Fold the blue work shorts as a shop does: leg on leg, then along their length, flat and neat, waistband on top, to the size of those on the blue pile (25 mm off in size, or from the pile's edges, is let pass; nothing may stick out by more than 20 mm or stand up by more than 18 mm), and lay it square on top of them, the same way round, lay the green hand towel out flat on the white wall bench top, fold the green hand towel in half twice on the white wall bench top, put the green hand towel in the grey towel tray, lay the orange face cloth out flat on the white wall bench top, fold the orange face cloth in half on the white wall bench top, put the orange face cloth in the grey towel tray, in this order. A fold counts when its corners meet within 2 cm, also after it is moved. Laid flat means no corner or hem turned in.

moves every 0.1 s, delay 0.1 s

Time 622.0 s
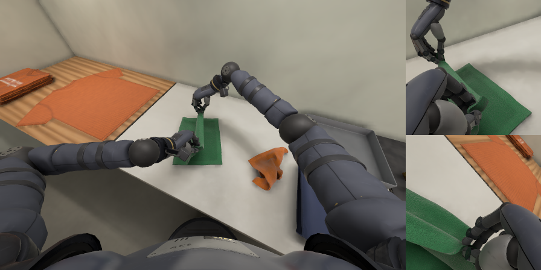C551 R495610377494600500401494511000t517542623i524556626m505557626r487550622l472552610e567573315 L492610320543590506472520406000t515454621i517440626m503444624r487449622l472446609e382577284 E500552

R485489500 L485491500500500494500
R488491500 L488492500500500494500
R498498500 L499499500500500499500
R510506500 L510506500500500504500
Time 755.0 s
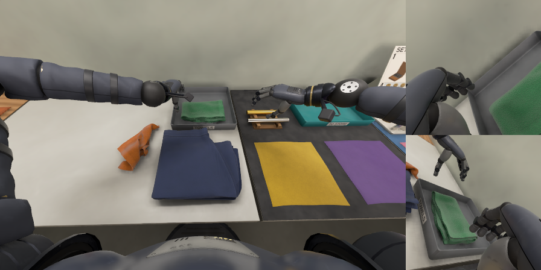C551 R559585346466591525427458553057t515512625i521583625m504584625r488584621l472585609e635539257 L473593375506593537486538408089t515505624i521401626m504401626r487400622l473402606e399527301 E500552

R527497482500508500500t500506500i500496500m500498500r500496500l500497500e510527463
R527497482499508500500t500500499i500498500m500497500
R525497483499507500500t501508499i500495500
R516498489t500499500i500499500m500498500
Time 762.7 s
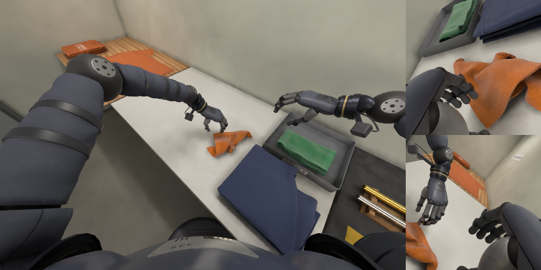C551 R572583338470591529434458563050t515515624i521579625m504580625r488580621l472582609e638552239 L515629359507600499402507518048t515484625i521421626m504420625r488420622l472418609e445542318 E500552

L500514500e502518502
L500505500
hold
hold
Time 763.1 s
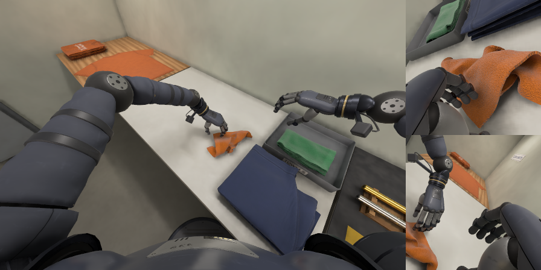C551 R572583338470591529434458562050t515515624i521579625m504580625r488580621l472582609e638552239 L515634359507600498403507522049t515485625i521421626m504420625r488420622l472418609e446546318 E500552

L499503500
L499506501
L500506500e498509501
L500504500e495508500
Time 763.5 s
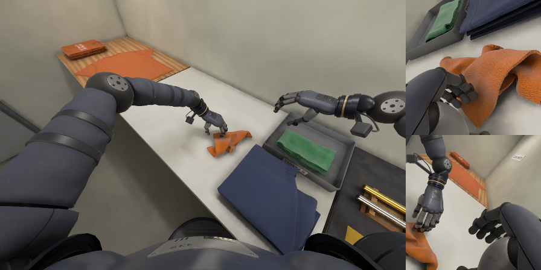C551 R572583338470591529434458563050t515515624i521579625m504580625r488580621l472582609e638552239 L515636359507600498403507522049t515485625i521421626m504420625r488420622l472418609e445548318 E500552

L500503500e495507500
L500503500
hold
hold
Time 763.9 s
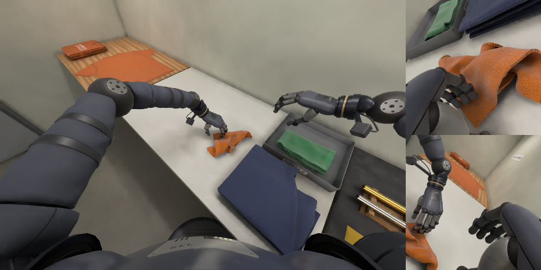C551 R572583338470591530434458562050t515515624i521579625m504580625r488580621l472582609e638552239 L515636359507600498403507522049t515485624i521421626m504420625r488420622l472418609e444550319 E500552

Lt499501500
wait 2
L501502499t500498500i500502500m500501500r500506500l500506500
L502502499t500490499i500506499m500503499e498505501
Re500502500 L503502499500501499500t501478496i500511498m500506499e496508500
L503502499500500498500t501474495i500513498m500507499r500503500l500503500
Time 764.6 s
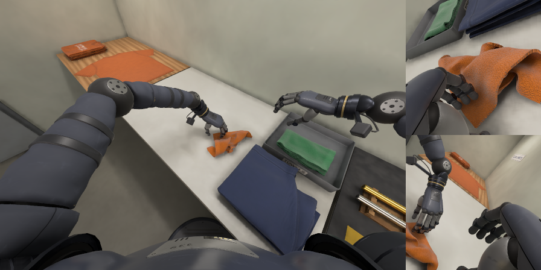C551 R572583338470591529434458562050t515515624i521579625m504580625r488580621l472582609e638552239 L516636359506600499403507522043t515482624i521425625m504422625r488425622l472423609e443551318 E500552

L503502499499500498500t502471491i500516497m500510498r500505500l500504500
L502501499t502476490i500516496m500511498r500507500l500506500e497507499
L502500499500500499500t502484494i500513497m500510499r500508500l500508500
L502500499500500498500t501493498i499509498m500507500r500507500l500507500
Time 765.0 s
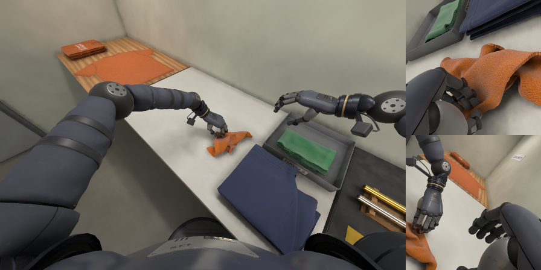C551 R572583338470591530434458562050t515515624i521579625m504580625r488580621l472582609e638552239 L517637359508600498403509522003t517454617i521438623m504434623r488431622l472428609e442554318 E500552

L503500499t500496499i499508498r500506500l500506500e498506500
L503500499500500499500t500497500i499509498m500503500r500505500l501505500e497507500
L502501500500500498500t500498500i500508498r500504500l501504500
L502501499499500498500t500496499i500510498m500503500l500503500
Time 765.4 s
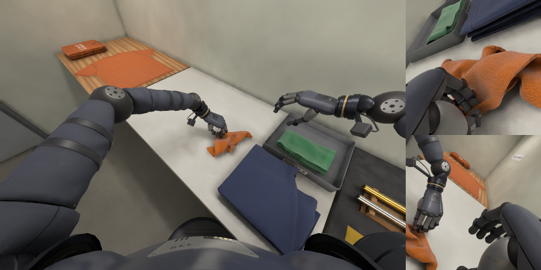C551 R572583338470591529434458563050t515515624i521579625m504580625r488580621l472582609e638552239 L518637358511599498403511522001t517454619i521438624m504438624r488438622l472436609e441556318 E500552

L502501499499500497500t501489496i500513496m500505499r500503500l500503500
L503501499499500497500t502486494i499515495m500506498
L502501500499500497500t502482492i499517494m500507498r500502500l500502500
L502501500499500497500t502482491i499518493r500502500l500502500
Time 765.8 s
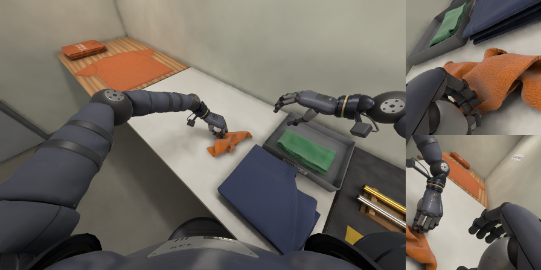C551 R572583338470591529434458562050t515515624i521579625m504580625r488580621l472582609e638552239 L519637358515599496404515522000t517454619i521438625m504440624r488441622l472439609e441558318 E500552

Ll500502500
L500501500500500499500t501485493i499518494r500502500l500502500
Lt501488495i499516495
Lt502482491i499520493m501507497l500501500
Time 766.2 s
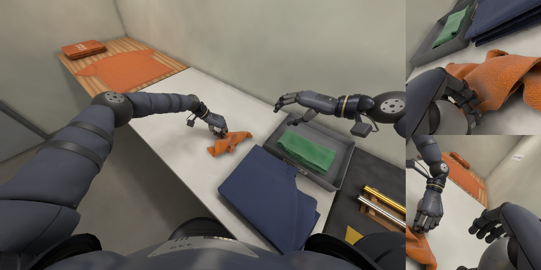C551 R572583338470591529434458562050t515515624i521579625m504580625r488580621l472582609e638552239 L520637358518598496404518522000t517453620i521438625m504441624r488443622l472442609e440559318 E500552

Lt502480490i499521492m501508497r500502500l500501500
Lt502479489i499522492l500502500
Lm500508497
Lt503478488
Li499523491m500509496r500501500
Ll500501500
Lt503477488r500501500
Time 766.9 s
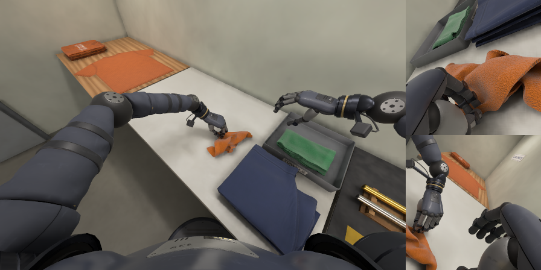C551 R572583338470591529434458562050t515515624i521579625m504580625r488580621l472582609e638552239 L520636358518598496404518522000t516454620i519438626m504442624r488446622l472444609e440559318 E500552

hold
Li502524491r500501500
Lm501509496l500501500
Lt503477487
Lm501510496r500501500
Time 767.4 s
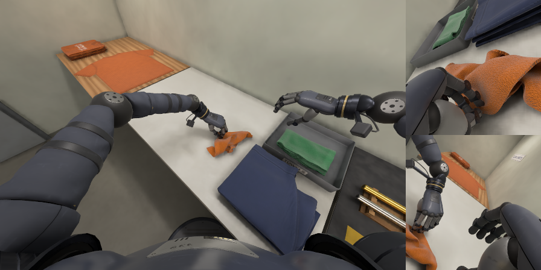C551 R572583338470591529434458562050t515515624i521579625m504580625r488580621l472582609e638552239 L520636358518598496404518522000t517452620i527442626m504442624r488447622l472445609e440559318 E500552

hold
hold
L497493500499498494500l500501500
L494484501498496489500r500501500
L491477503498495488500t503477488
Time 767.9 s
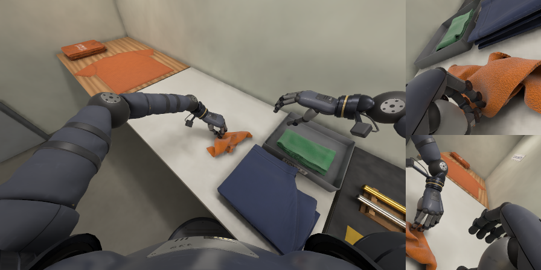C551 R572583338470591529434458562050t515515624i521579625m504580625r488580621l472582609e638552239 L519633358526597495405526519000t516452620i527443625m504443625r488448622l472446609e434560317 E500552

L490474503498495489500t503477487
L490474504499494491500
L489475505499492492500t503477487m501510496
L488475505499492493500i493519492
